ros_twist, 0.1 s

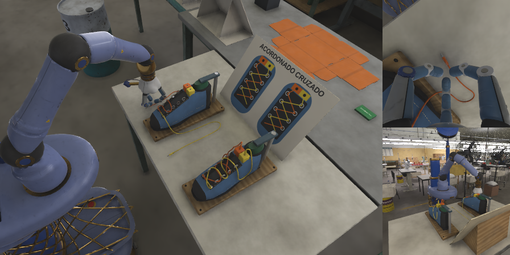R 529 145 25, 0 -1 -100, 84 54 -1, 15, tips 0 -15 132, 14 7 133, -13 8 133. Base. Camera 282 -612 856, 31 53 -79, 86 -51 0

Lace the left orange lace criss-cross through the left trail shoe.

twist: {linear: {x: -0.006, y: 0.009, z: -0.026}, angular: {x: 0.00, y: 0.01, z: 0.08}}
gripper: {position: 0.015}
thumb: {thumb_x: 0.000, thumb_y: 0.000, thumb_z: 0.000}
index: {index_x: 0.000, index_y: 0.000, index_z: 0.000}
middle: {middle_x: 0.000, middle_y: 0.000, middle_z: 0.000}
cmd_vel: {linear: {x: 0.000, y: 0.000}, angular: {z: 0.00}}
